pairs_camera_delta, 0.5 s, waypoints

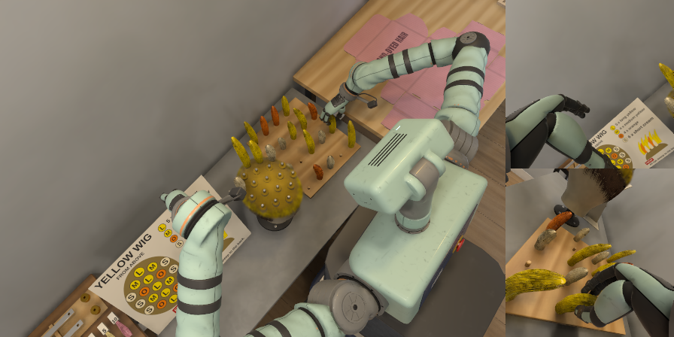R 272 -166 1387, 12 41 90, -94 34 -3, 16, tips 13 26 104, 20 55 105, 5 55 105. L -124 90 817, 12 41 91, 79 52 -34, 81, tips 13 10 103, 18 -89 104, 3 -90 105. Base. Camera 1302, -12 -41 -91

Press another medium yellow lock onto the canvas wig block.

R: position x=-2 y=-4 z=-10 grip=-16 thumb thumb_x=+1 thumb_y=+17 thumb_z=-7 index index_x=-1 index_y=-9 index_z=-3 middle middle_x=-1 middle_y=-9 middle_z=-4 | L: position x=+0 y=+0 z=+0 rotation rx=+0.1 ry=+0.0 rz=+0.0 | base forward=+0 left=+0 turn_left=+0.0
